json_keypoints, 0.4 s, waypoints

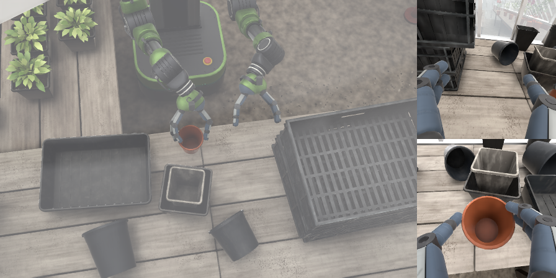R 790 -36 152, 82 -9 -57, -3 -99 10, 74, tips 0 -47 146, 12 38 147, -12 50 146. L 773 180 184, 96 -4 -27, -3 -100 2, 122, tips 0 70 146, 12 -69 147, -12 -69 147. Camera 1303 -105 1480, -35 9 -93, 15 99 4
{"right": {"points": [692.2, -25.8, 221.2, 791.6, 10.7, 147.6, 788.5, -83.1, 157.3], "thumb": [0.0, -47.0, 145.7], "index": [11.5, 38.5, 146.8], "middle": [-11.5, 50.5, 146.5]}, "left": {"points": [658.0, 184.7, 216.4, 771.1, 109.6, 184.9, 775.7, 251.2, 182.8], "thumb": [0.0, 70.2, 145.7], "index": [11.5, -68.7, 146.6], "middle": [-11.5, -68.5, 146.9]}}

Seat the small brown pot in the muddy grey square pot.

{"right": {"points": [725.8, -37.5, 325.2, 826.6, -15.4, 252.4, 818.8, -93.3, 260.5], "thumb": [0.0, -37.7, 145.6], "middle": [-11.5, 36.8, 146.4]}, "left": {"points": [658.0, 184.8, 216.5, 771.1, 109.6, 184.9, 775.7, 251.4, 182.6], "thumb": [0.0, 70.9, 145.7], "index": [11.5, -69.2, 146.7], "middle": [-11.5, -68.5, 147.2]}}
